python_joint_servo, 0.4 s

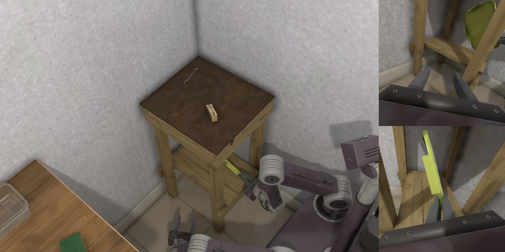R joints -35 56 138 -129 76 -15, 473 -139 387, 87 -31 -38, -14 -90 42, 7. L joints 28 84 76 87 72 22, 553 169 304, 51 -81 -31, -85 -53 0, 60. Torso joints 142. Camera -143 733 2053, 47 -43 -77, -74 -66 -8
right.servo_j([-0.608, 0.984, 2.410, -2.257, 1.333, -0.256])
right.gripper.move(0.007)
left.servo_j([0.489, 1.459, 1.318, 1.523, 1.256, 0.383])
left.gripper.move(0.060)
torso.move(0.142)

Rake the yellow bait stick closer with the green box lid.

right.servo_j([-0.667, 0.895, 2.397, -2.171, 1.198, -0.036])
right.gripper.move(0.005)
